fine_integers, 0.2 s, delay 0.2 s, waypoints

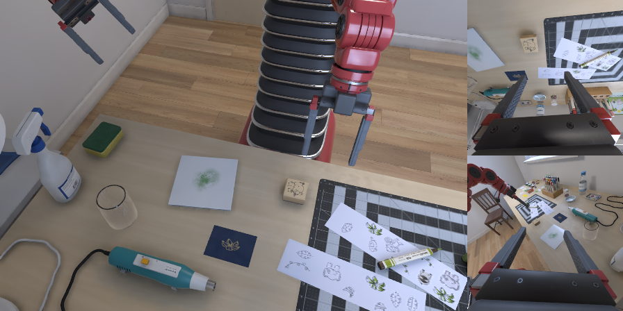R 636 -316 302, 38 84 -40, 75 -53 -39, 80. L 699 156 172, 39 -2 -92, -1 100 -2, 80. Camera 1146 116 689, -59 -21 -78, -30 95 -3
63565,-31640,30184,-19911,-7318,-9769,8000,69901,15599,17159,-125,27422,-265,8000

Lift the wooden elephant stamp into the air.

63457,-31710,30219,-19922,-7332,-9763,8000,66110,11724,8469,-93,25767,13,8000
